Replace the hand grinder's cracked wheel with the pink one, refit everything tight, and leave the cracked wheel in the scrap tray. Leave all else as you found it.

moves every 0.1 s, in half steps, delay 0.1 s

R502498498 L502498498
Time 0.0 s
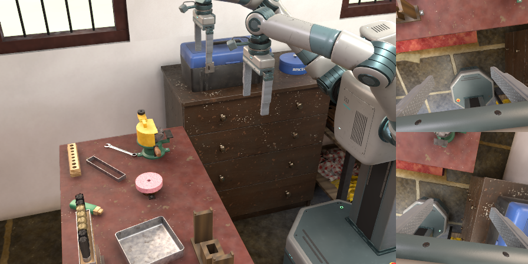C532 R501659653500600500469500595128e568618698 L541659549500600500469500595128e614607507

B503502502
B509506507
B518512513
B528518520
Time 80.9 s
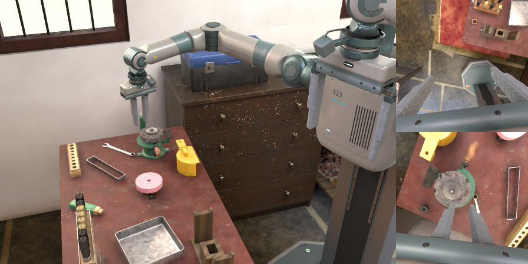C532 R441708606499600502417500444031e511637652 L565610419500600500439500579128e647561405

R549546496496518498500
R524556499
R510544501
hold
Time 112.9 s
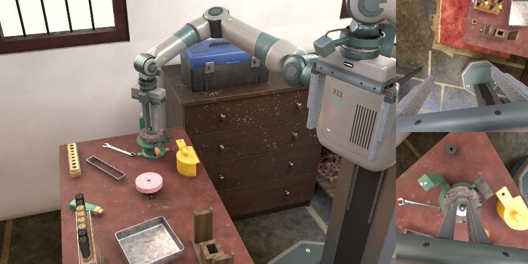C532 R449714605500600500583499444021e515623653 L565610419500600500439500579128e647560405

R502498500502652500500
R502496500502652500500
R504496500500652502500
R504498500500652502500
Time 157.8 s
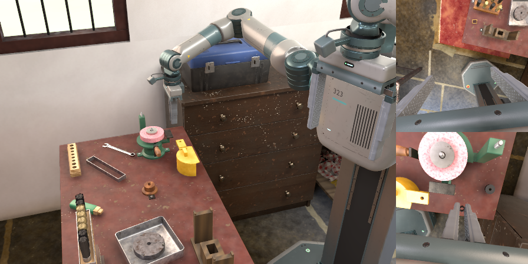C532 R468717623500600500470500595011e539629669 L565610419500600500439500579128e647560405

R416428415500480500500
R416454413500480500500
R423482420500482500500
R445516441500486502500
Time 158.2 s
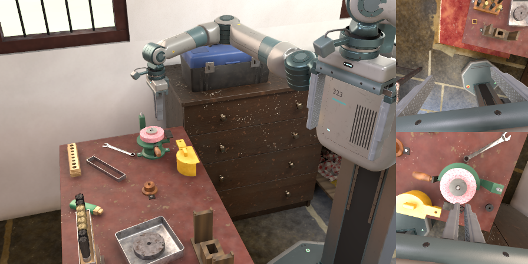C532 R455707610501600500460501592011e525634662 L565610419500600500439500579128e647560405

R470536466500492502500
R490534485
R498520496
hold
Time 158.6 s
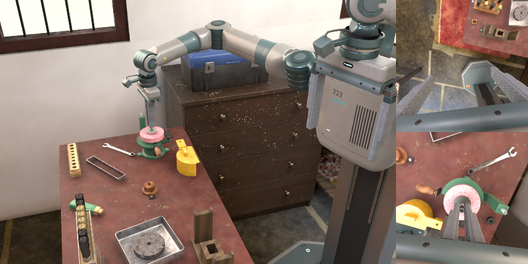C532 R449711605500600500456500590011e517637656 L565610419500600500439500579128e647560405

hold
hold
hold
R502502500
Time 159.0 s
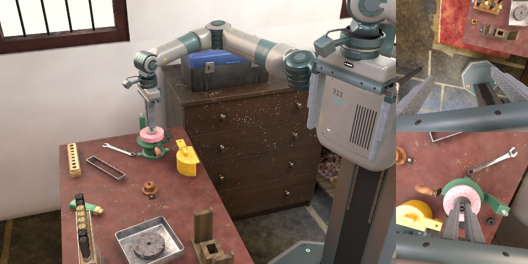C532 R449712605500600500456500590011e516637656 L565610418500600500439500579128e647560405

R502506500
R502510498
R504510498
R504510498
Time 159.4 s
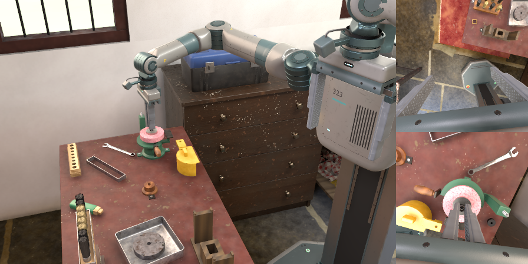C532 R449713604500600500456500590011e516637656 L565610419500600500439500579128e647560405

R504510500
hold
hold
hold
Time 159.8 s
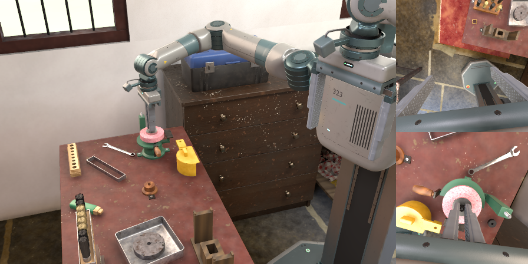C532 R449715605500600500456500590011e516637656 L565610419500600500439500579128e647560405

R502500500500546500500
R502500498500594500500
R502500498500630500500
R502502498500646500500
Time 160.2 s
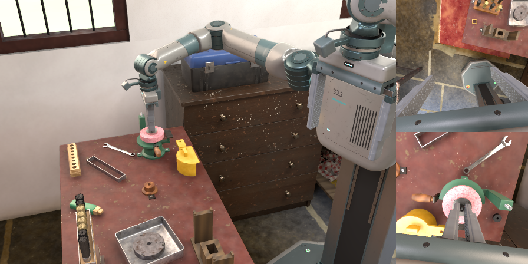C532 R449715605500600500482500598011e516637656 L565610419500600500439500579128e647560405

R502502498500652500500
R502502498500654500500
R502502498500656500500
R502502498500656500500
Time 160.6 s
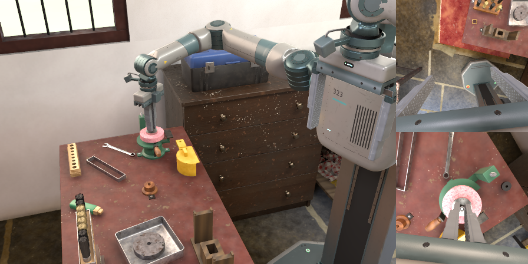C532 R449715605500600500559500581011e516637656 L565610419500600500439500579128e647560405

R502502498500656500500
R502502498500656500500
R502502498500656500500
R502502498500654500500
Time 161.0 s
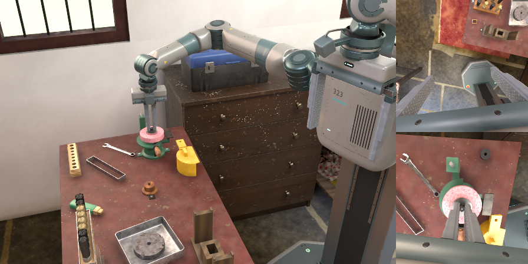C532 R449715605500600500600500510011e516637656 L565610419500600500439500579128e647560405

R502502498500654500500e498508498 Le498500500
R502502498500654500500
R502502498500656500500
R502502498500656500500
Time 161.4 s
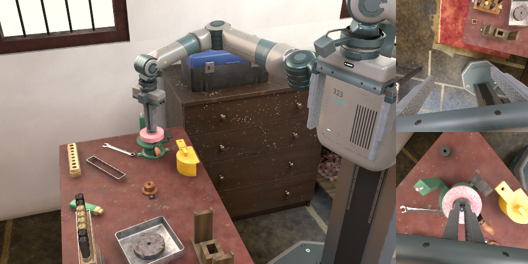C532 R449715605500600500574500433011e516637656 L565610419500600500439500579128e647560405

R500502498500656500500
R500502498500656500500
R500502498500656502500
R500502498500656502500
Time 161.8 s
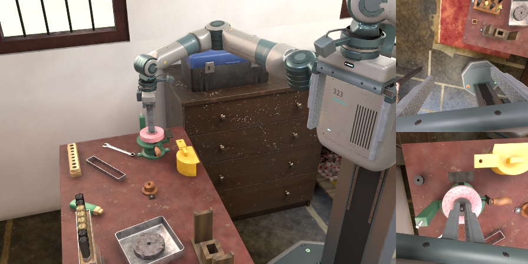C532 R449715605500600500499500400011e516637656 L565610419500600500439500579128e647560405

R500502498500656502500
R502502500500656500500
R502502500500656500500
R502502500500656500500
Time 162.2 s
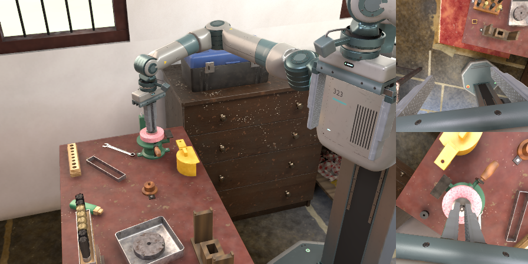C532 R449715605500600500425500434011e516637656 L565610419500600500439500579128e647560405

R502502500500656500500
R502502500500654500500
R502502500500654500500
R502502500500622500500
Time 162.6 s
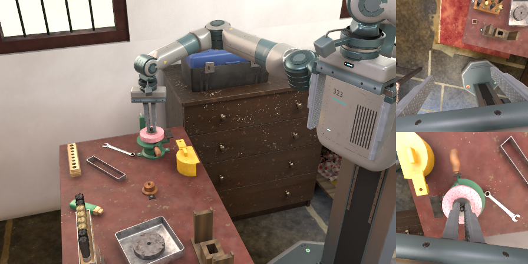C532 R449715605500600500401500511011e516637656 L565610418500600500439500579128e647560405

R502502500500576500500
R502502500500536500500
hold
hold
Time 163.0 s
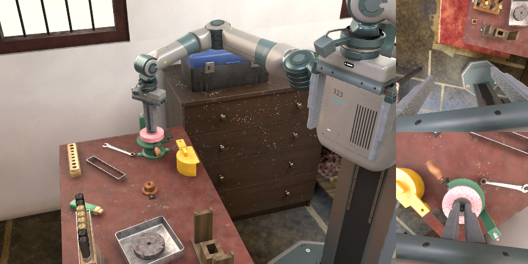C532 R449715605500600500414500551011e516636656 L565610418500600500439500579128e647560405

hold
R502498500
hold
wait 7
R502500500500454500510
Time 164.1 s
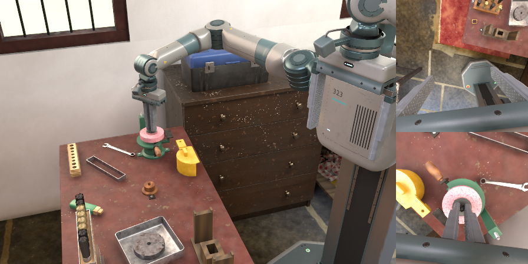C532 R449715605500600500415500552011e516636656 L565610419500600500439500579128e647560405

R502500498500408500500
R502500498500372500500
R502498498500358502500
R504498500500352502500
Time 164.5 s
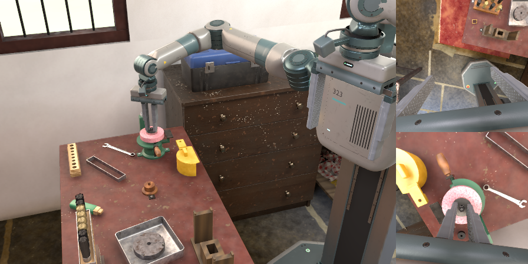C532 R449716604500600500402500518021e516636656 L565610419500600500439500579128e647560405

R504498500500350502500
R502496500500348500500
R502496498500348500500
R502496498500348500500
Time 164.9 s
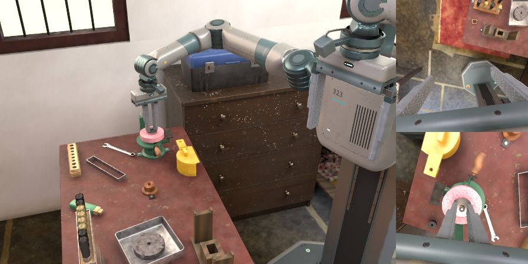C532 R449716605500600500419500441021e516636656 L565610419500600500439500579128e647560405

R502498498500348500500
R502496500500348502500
R502496500500348502500
R502496500500348502500
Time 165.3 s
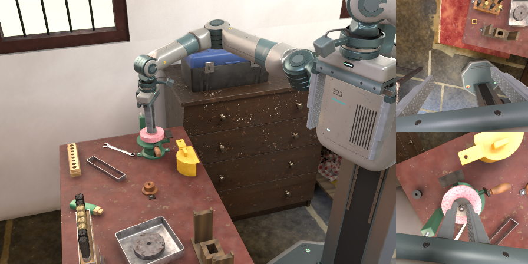C532 R449715604500600500488500401021e516636656 L565610419500600500439500579128e647560405

R504498500500348500500
R502498500500348500500
R502496500500348500500
R502496498500348500500
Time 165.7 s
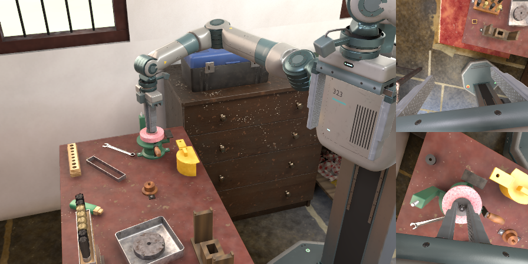C532 R449715605500600500565500424021e516636656 L565610419500600500439500579128e647560405

R504496498500348500500e496508500
R504498500500348500500
R502498500500348500500
R502496500500348500500
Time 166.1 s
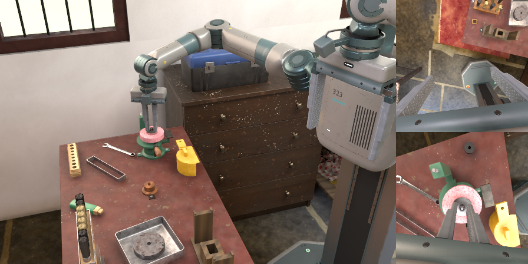C532 R449715604500600500600500496021e516636656 L565610419500600500439500579128e647561405

R502496500500348500500
R502496498500348500500
R502496500500348500500
R504496500500352500500
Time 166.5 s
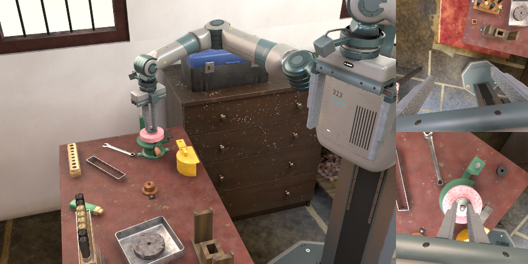C532 R449715604500600500570500571021e516636656 L565610419500600500439500579128e647561405

R504498500500384500500
R502496500500426500479
R502496498500462502500
R502498498500486502500
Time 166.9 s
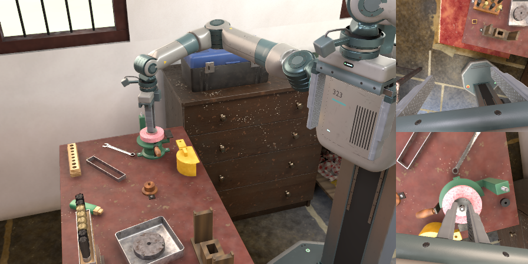C532 R449715605500600500511500599013e516636656 L565610419500600500439500579128e647561405

R502498498500530502500
R502498498500580500500
R502498498500620500500
R502498498500640500500
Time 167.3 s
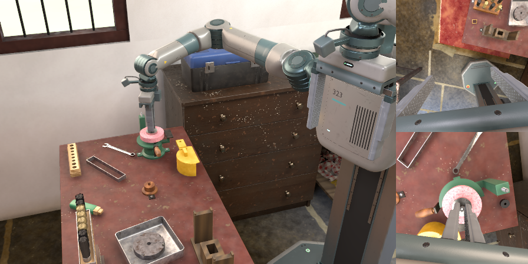C532 R449715605500600500519500598011e516636656 L565610419500600500439500579128e647561405

R502498498500648500500
R502498498500652500500
R502498498500652502500
R502498498500652502500e500508500 Le496498500
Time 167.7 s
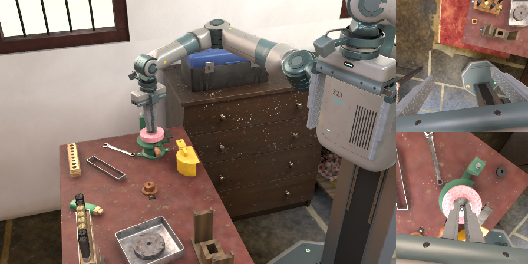C532 R449715605500600501583499556011e516636656 L565610419500600500439500579128e647561405

R502498498500652502500
R502498498500656502500
R502498498500658502500
R502498498500656502500
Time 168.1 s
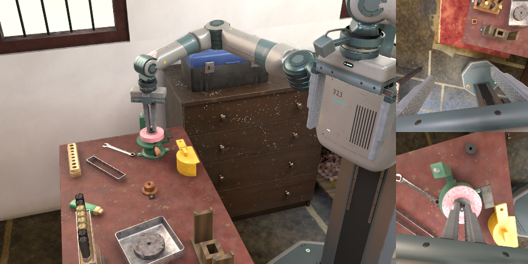C532 R449715605500600500598500478011e516636656 L565610419500600500439500579128e647560405

R502498498500654502500
R502498498500654502500
R502498498500652502500
R502498498500652500500
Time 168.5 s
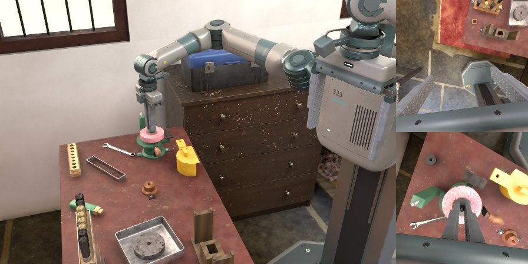C532 R449715605500600500548500412011e516636656 L565610419500600500439500579128e647560405

R502498498500652500500
R502498498500654500500
R502498498500654502500
R502498498500654500500
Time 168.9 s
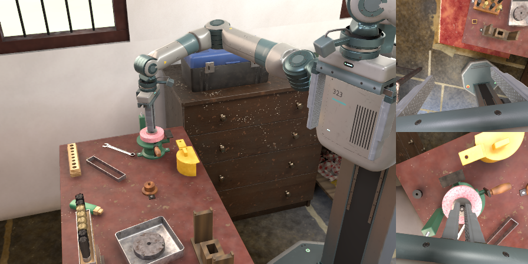C532 R449715605500600500468500405011e516636656 L565610419500600500439500579128e647560405

R502498498500652500500
R502498498500652500500
R502498498500652502500
R502498498500654502500
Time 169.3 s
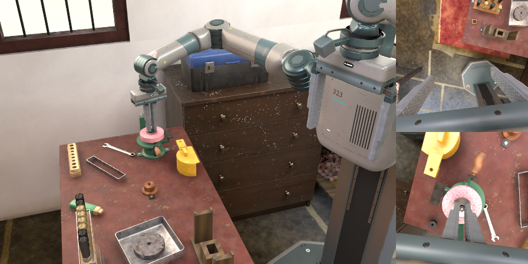C532 R449715605500600500409500460011e516636656 L565610419500600500439500579128e647560405

R502498498500654502500
R502498498500624500500
R502498498500580500500
hold
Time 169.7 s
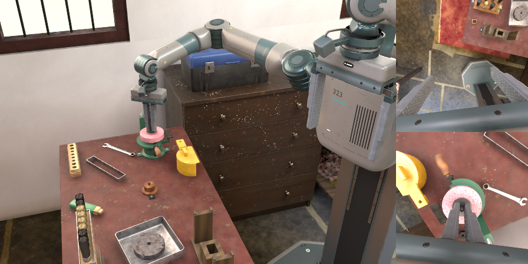C532 R449715605500600500408500538011e516636656 L565610419500600500439500579128e647560405

hold
hold
hold
R502498498500492502510
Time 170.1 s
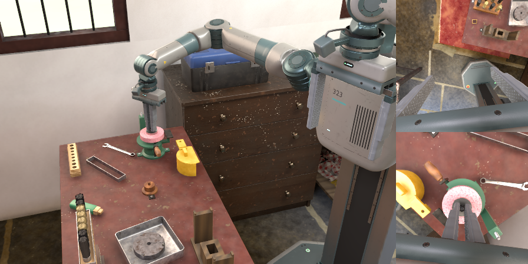C532 R449715605500600500415500553011e516636656 L565610419500600500439500579128e647560405

R502498498500452502500
R502498500500408500500
R502496502500374500500
R502496502500358500500
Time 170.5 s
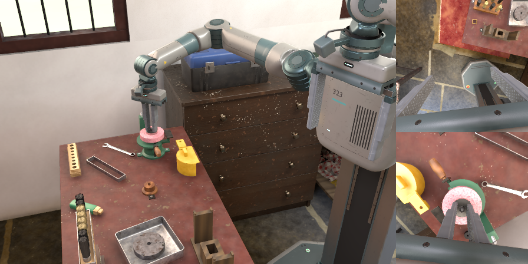C532 R449716604500600500407500536021e516635656 L565610418500600500439500579128e647560405

R502496500500352500500
R502498500500350502500
R504498498500348502500
R504498500500348500500
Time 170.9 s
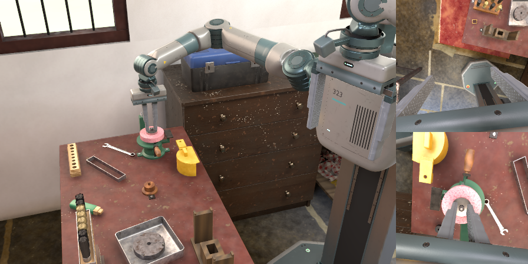C532 R449715604500600500408500460021e516635656 L565610419500600500439500579128e647560405

R504496500500348500500
R502496500500348500500
R502498498500348500500
R502498498500348500500
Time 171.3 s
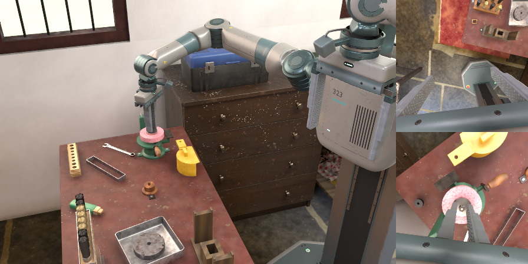C532 R449715605500600500468500405021e516635656 L565610419500600500439500579128e647560405

R502498498500348500500
R502496500500348500500
R502496500500348500500
R502496500500348500500
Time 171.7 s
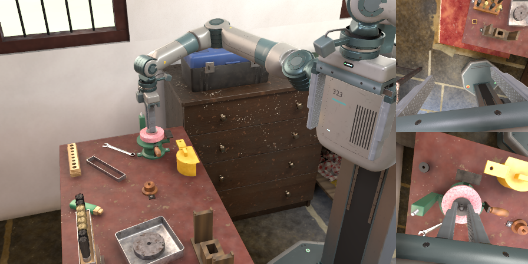C532 R449715604500600500548500412021e515635656 L565610419500600500439500579128e647560405

R504498500500348500500
R504498500500348500500
R502498500500348500500e498506502
R502496500500348500500
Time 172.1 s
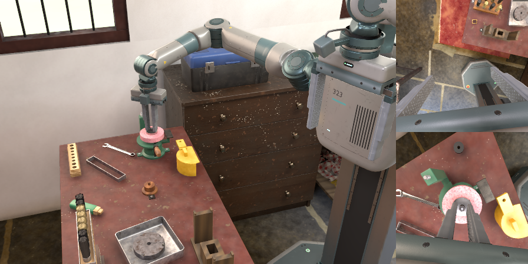C532 R449715604500600500597500476021e516635656 L565610419500600500439500579128e647560405

R502496498500348500500
R502498500500348500500
R502498500500348500500
R502498500500348500500
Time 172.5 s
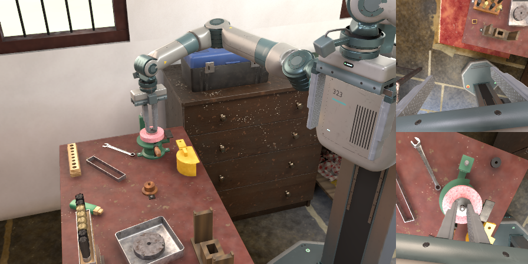C532 R449715604500600500584500555021e516635656 L565610419500600500439500579128e647560405

R504496500500352500500
R504496500500384500500
R504496500500426500479
R502498498500462500500
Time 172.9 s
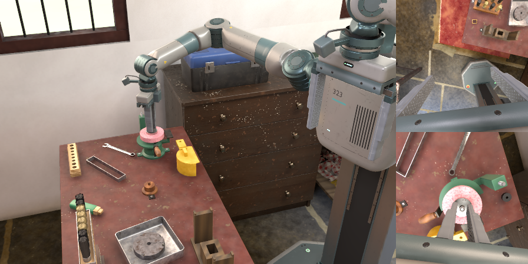C532 R449715605500600500521500598021e516635656 L565610419500600500439500579128e647560405

R502498498500486500500
R502498498500530500500
R502498498500580500500
R502498498500620500500
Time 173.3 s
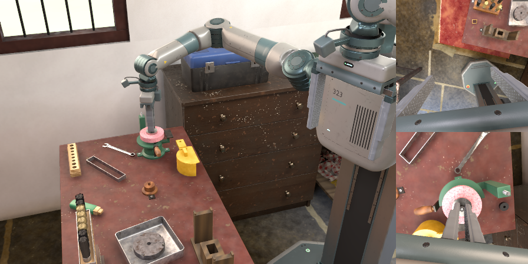C532 R449715605500600500508500600011e516635656 L565610419500600500439500579128e647560405

R502498498500640500500
R502498498500648500500
R502498498500650500500e496510502
R502498498500652502500
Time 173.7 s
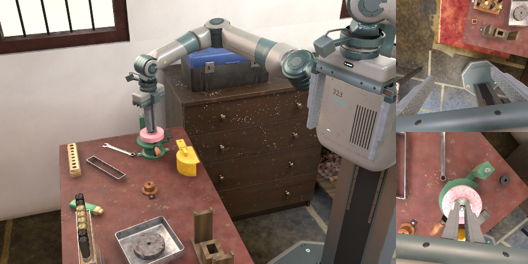C532 R449715605500600500570500572011e516635656 L565610419500600500439500579128e647560405

R502498498500652502500
R502498498500654502500
R502498498500654502500
R502498498500654502500
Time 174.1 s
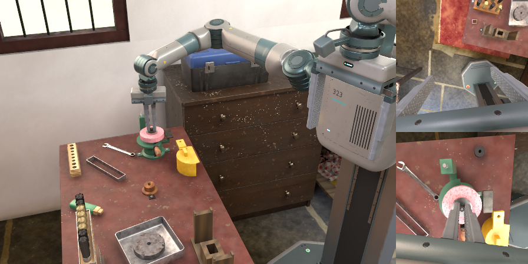C532 R449715605500600500600500497011e516635656 L565610419500600500439500579128e647560405

R502498498500652502500
R502498498500652502500
R502498498500652502500
R502498498500654500500
